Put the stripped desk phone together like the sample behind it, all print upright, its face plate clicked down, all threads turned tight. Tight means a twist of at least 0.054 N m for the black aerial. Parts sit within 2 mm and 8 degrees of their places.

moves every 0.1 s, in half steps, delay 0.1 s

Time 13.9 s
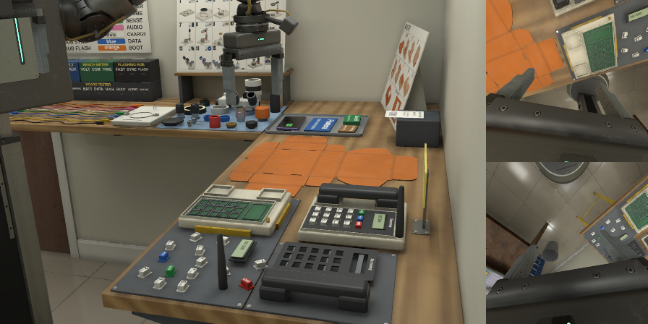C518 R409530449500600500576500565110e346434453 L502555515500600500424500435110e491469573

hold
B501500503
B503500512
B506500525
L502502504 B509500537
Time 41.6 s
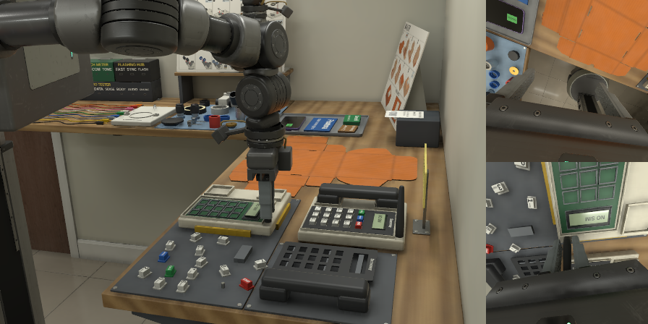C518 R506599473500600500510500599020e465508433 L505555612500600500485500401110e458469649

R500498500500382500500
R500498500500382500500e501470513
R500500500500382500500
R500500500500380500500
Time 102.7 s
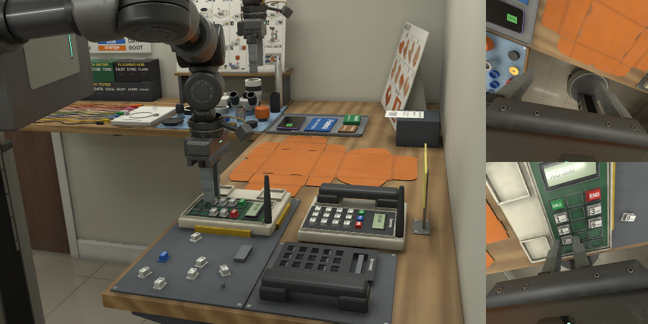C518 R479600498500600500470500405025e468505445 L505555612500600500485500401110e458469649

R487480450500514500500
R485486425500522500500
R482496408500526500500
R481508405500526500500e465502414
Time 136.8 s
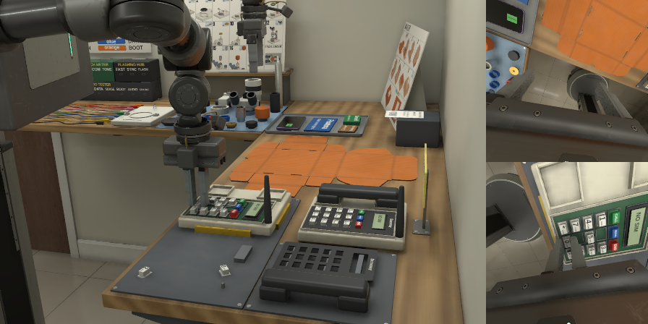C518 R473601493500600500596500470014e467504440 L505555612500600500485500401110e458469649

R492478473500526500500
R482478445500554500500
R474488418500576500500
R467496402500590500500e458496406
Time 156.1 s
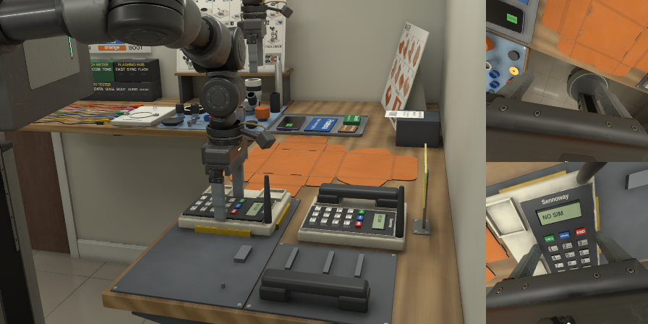C518 R488602488500600500470500404102e466505438 L505555612500600500485500401110e458469649

R498496500
R498486500
R498484500500500500475
hold
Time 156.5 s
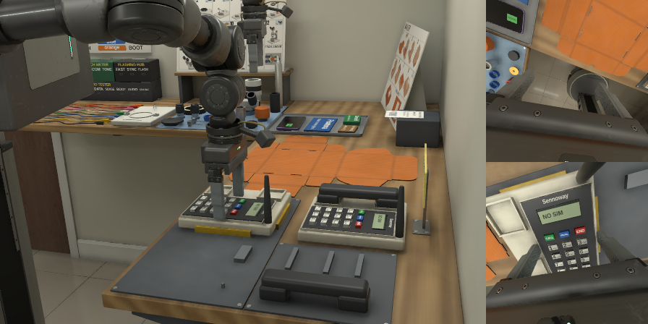C518 R488601488500600500470500404103e466504438 L505555612500600500485500401110e458469649

R500498500
hold
R500502500
R500506500
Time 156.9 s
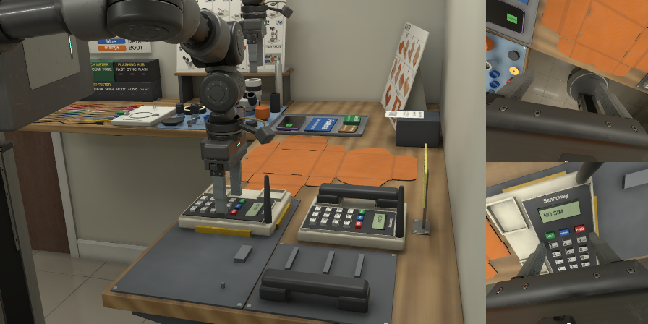C518 R488600488500600500471500404078e466503438 L505555612500600500485500401110e458469649

R500510500
R500512500
R498512500
R498514500
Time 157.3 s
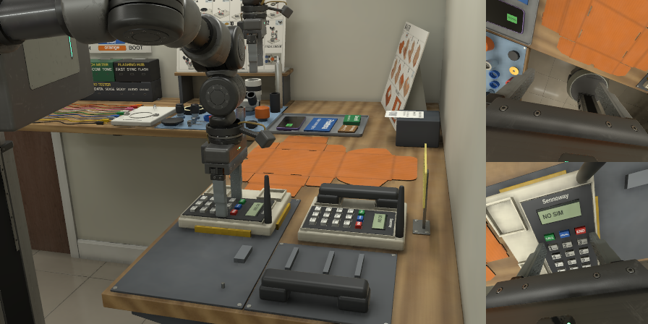C518 R488602488500600500471500404078e466505439 L505555612500600500485500401110e458469649

R498518500
R498524500
R498528500
hold
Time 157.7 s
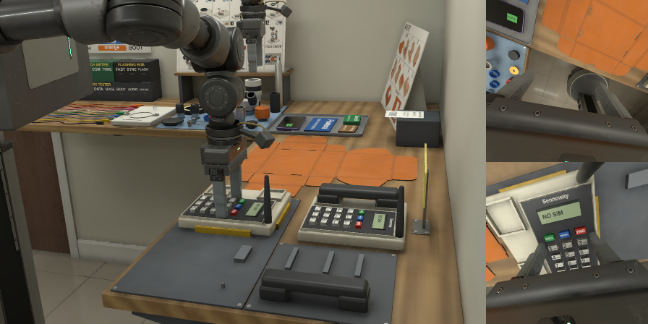C518 R488602488501600500470500404078e467505438 L505555612500600500485500401110e458469649

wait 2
R500512500
R500498500
R500484500
R499470496500500500479
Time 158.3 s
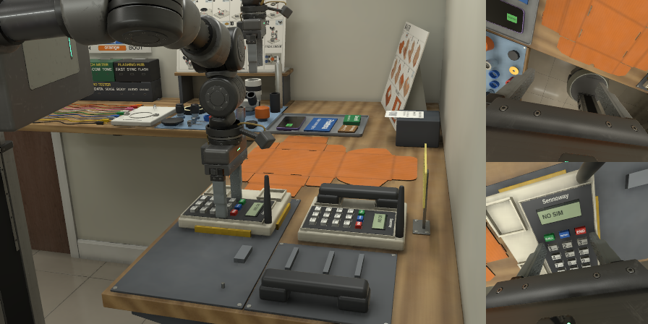C518 R488602488500600500471500404078e466505438 L505556612500600500485500401110e458469649

R494468472
R494474445
R495484417e471478432
R495494398e463486420
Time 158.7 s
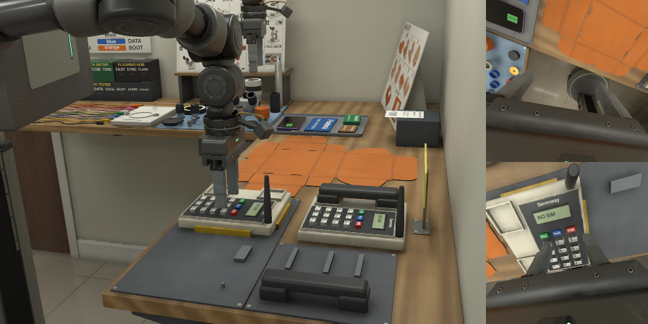C518 R487596483500600500471500404057e464501433 L505555612500600500485500401110e458469649

R502498392e460492423
R515500393
R532500399
R547498404
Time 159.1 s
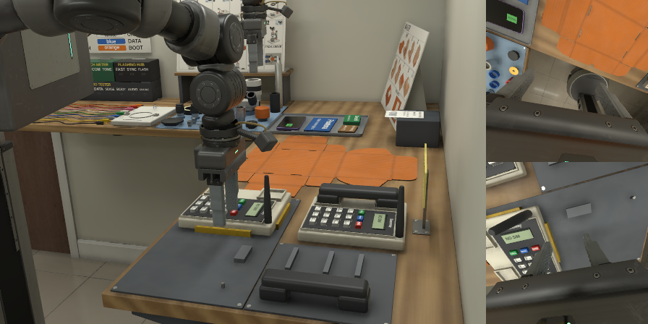C518 R488595460500600500471500404057e456499416 L505555611500600500485500401110e458469649

R558500409
R567500415
R570500418
R572500420
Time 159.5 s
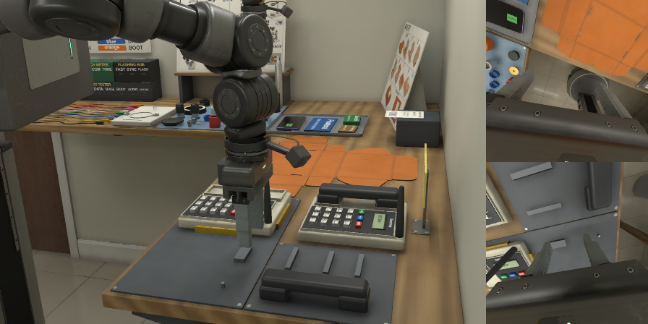C518 R500595440499600500471500404057e453500411 L505555612500600500485500401110e458469649

R572502420
R569504424
R553506440
R536506459
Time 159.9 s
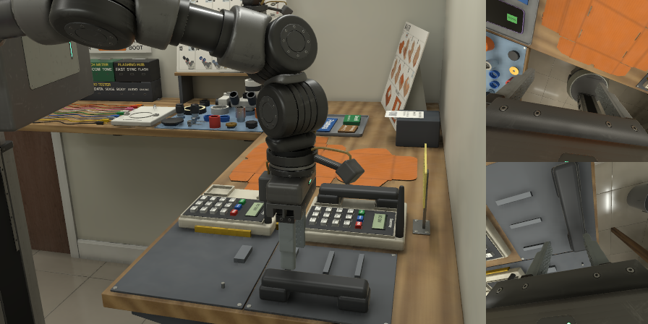C518 R515595423499600501471500404057e457503418 L505555612500600500485500401110e458469649

R519506480
hold
hold
hold
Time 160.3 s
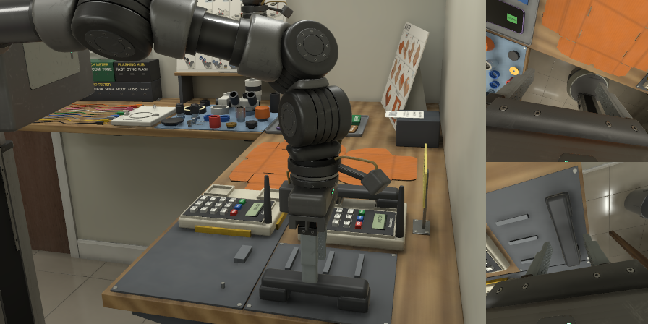C518 R520596417500600500471500404057e461507423 L505555612500600500485500401110e458469649

R500518500
R500534500
R498534500
R500524500e501526502
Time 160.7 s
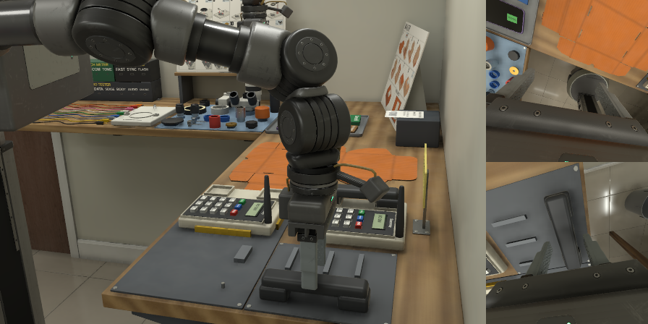C518 R520600418500600500471500404057e461509424 L505555612500600500485500401110e458469649

R500516500e501520502
R500508500e501514502
Re500508502
hold
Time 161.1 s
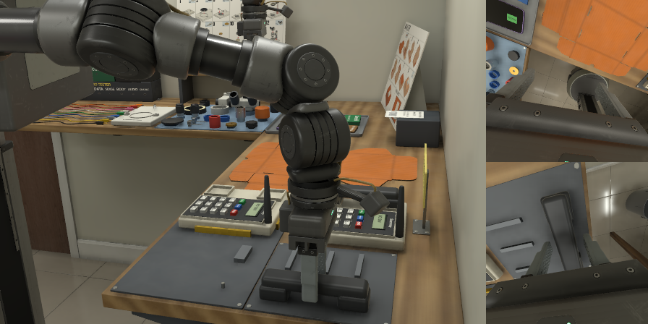C518 R520604417500600500471500404057e461513424 L505555612500600500485500401110e458469649

hold
R498500500500500500470
hold
hold
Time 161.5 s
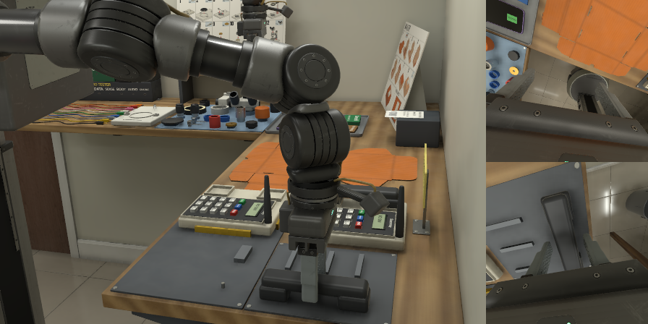C518 R520604417500600500471500404057e461514424 L505555612500600500485500401110e458469649

hold
hold
hold
hold
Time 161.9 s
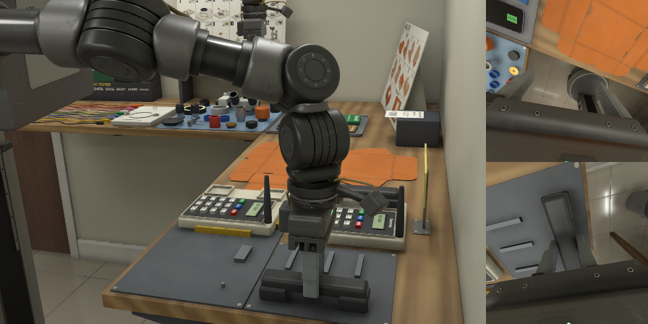C518 R520604417500600500470500404034e461514424 L505555612500600500485500401110e458469649

R500492500
R500482502500500500490
R492460508
R479444520
R456450541
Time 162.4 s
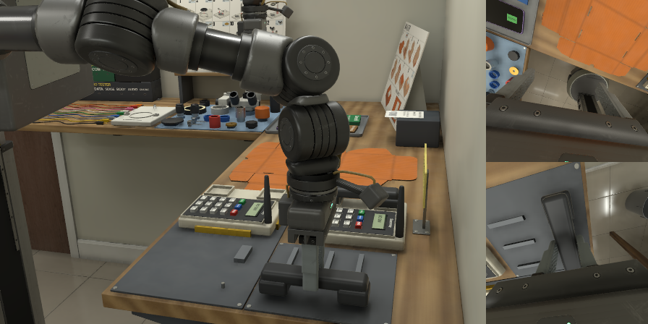C518 R519600418500600500471500404033e460510422 L505555612500600500485500401110e458469649

R433466560
R422482572
R421494576e470476462
R421502576e480474479
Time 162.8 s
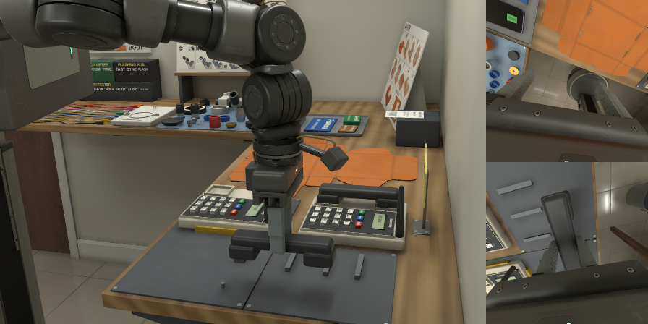C518 R507592430501600499470500404033e453503410 L505555611500600500485500401110e458469649

R418500578
R418500578
R421500576
R426502581
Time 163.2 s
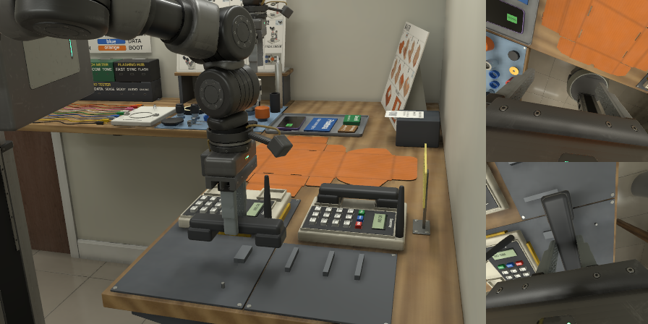C518 R490592446501600500471500404033e450499407 L505555612500600500485500401110e458469649

R438502588e526496537
R466500601e542478567
R494500607e550476587
R514500608
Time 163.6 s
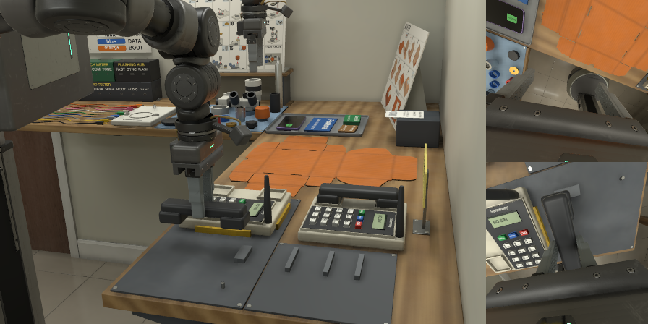C518 R478592465500600500470500404033e455498415 L505555611500600500485500401110e458469649

R527500605
R536500601
R543500598
R550500594
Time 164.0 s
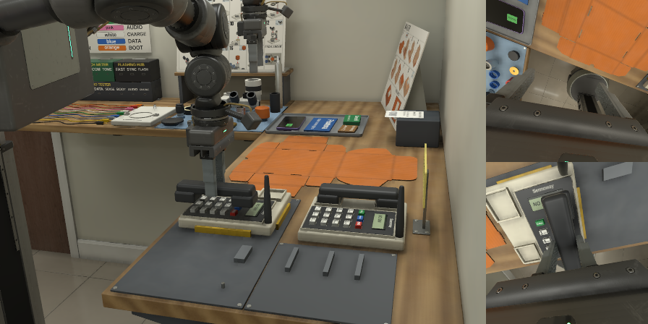C518 R483592488499600500470500404033e465497436 L505555612500600500485500401110e458469649

R552502586
R544510566
R532516540
R514516518
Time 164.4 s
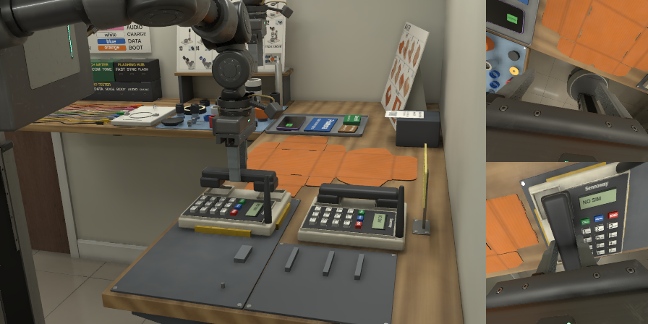C518 R493593506499600500471499404033e469500455 L505556612500600500485500401110e458469649

R503512503
R500508498
R500508498
R500510500
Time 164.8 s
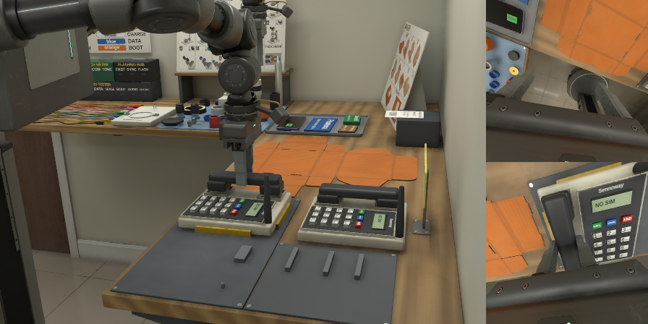C518 R495596508500600500471500404033e470503458 L505555611500600500485500401110e458469649

R500510500
R500506500
hold
hold
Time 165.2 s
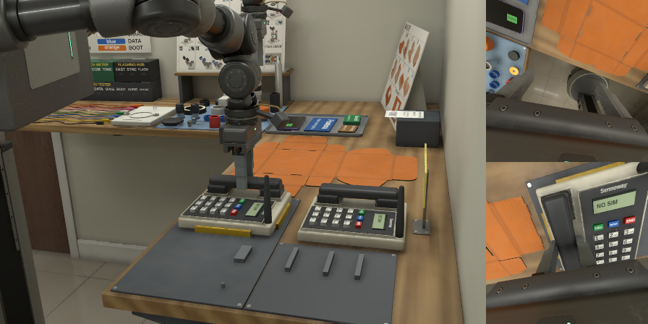C518 R496598508500600500471500404033e470504458 L505555612500600500485500401110e458469649

R500500500500500500517
hold
hold
hold
hold
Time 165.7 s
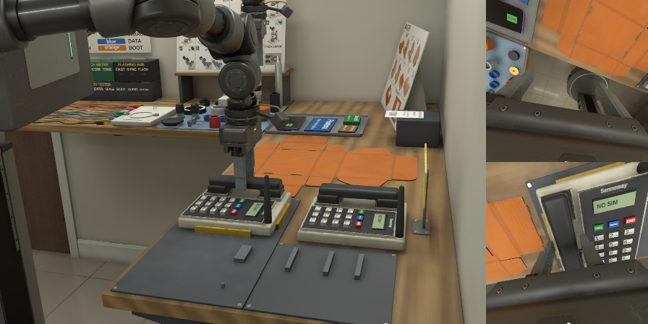C518 R496598508500600500470500404050e470504458 L505555612500600500485500401110e458469649

R498490500e499486504
R498480500
R500464500
R500452498
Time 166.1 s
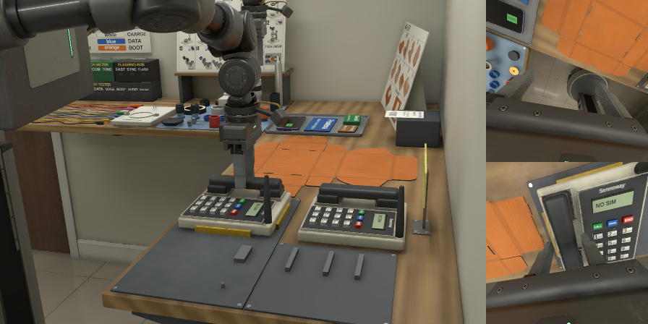C518 R496596508500600500471500404050e470502459 L505555612500600500485500401110e458468649

R499436496
R501424488
R503414476e479424483
R506412466e474416480
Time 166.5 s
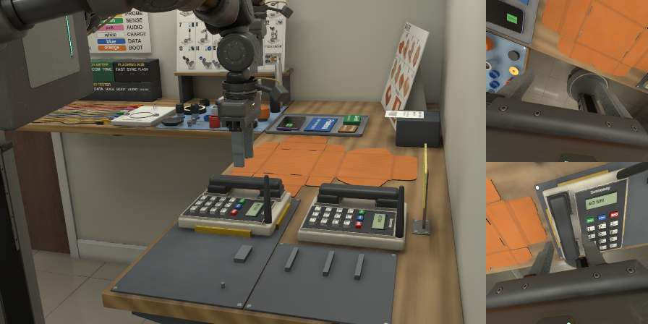C518 R496583507500600500470500404050e468493456 L505555612500600500485500401110e458469649

R506430466
R502454472
R502478484
hold
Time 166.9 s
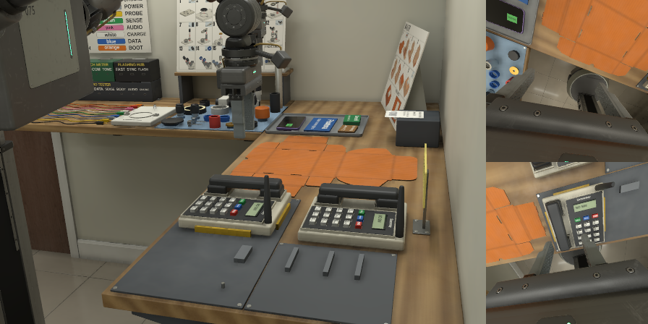C518 R497568500500600500471500404050e464480452 L505555612500600500485500401110e458469649

hold
hold
hold
hold
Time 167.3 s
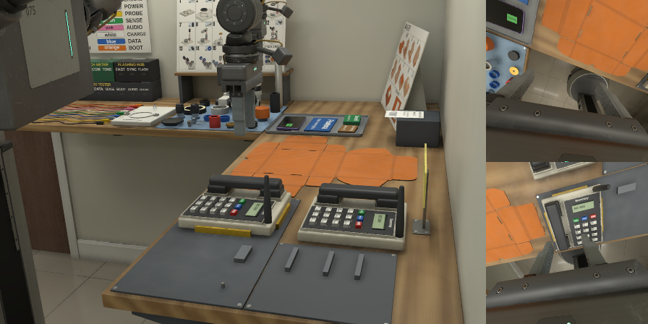C518 R497567500500600500471500404050e463479451 L505555612500600500485500401110e458469649

hold
hold
hold
hold
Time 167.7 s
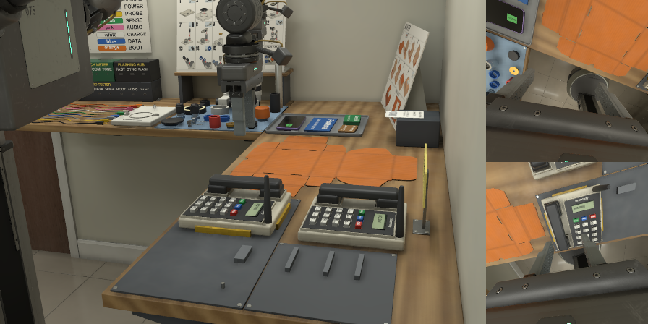C518 R497567500500600500471500404050e463479451 L505555612500600500485500401110e458469649

hold
hold
hold
hold
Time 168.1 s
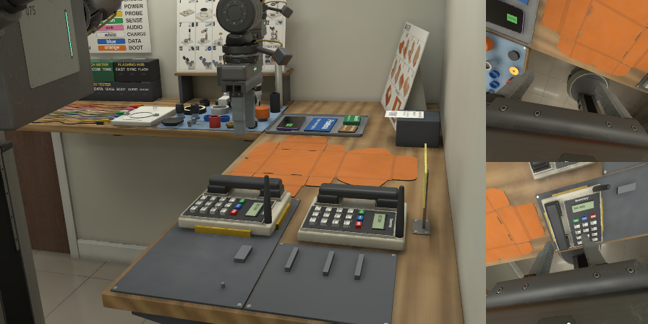C518 R497567500500600500471500404050e463479451 L505555612500600500485500401110e458469649

done
